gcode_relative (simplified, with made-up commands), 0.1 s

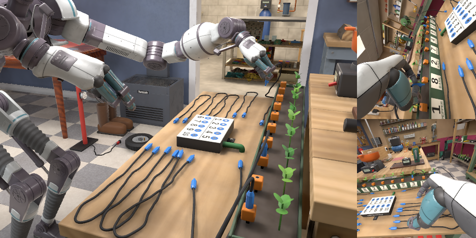R 703 -294 194, 17 62 -77, 97 -25 1, 50, tips 22 10 154, 21 106 154, 9 55 93. L 984 274 133, 61 7 -79, -42 87 -24, 0, tips 25 -42 133, 27 -68 135, 9 -56 79. Base. Camera 1084 -857 409, -35 86 -37, 93 37 0

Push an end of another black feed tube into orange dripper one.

T1 G91 G1 X0.0 Y0.0 Z0.0 A0.0 B0.0 C0.0 S50.4
T2 G91 G1 X2.7 Y6.6 Z2.5 A2.4 B-2.5 C-1.6 S0.1
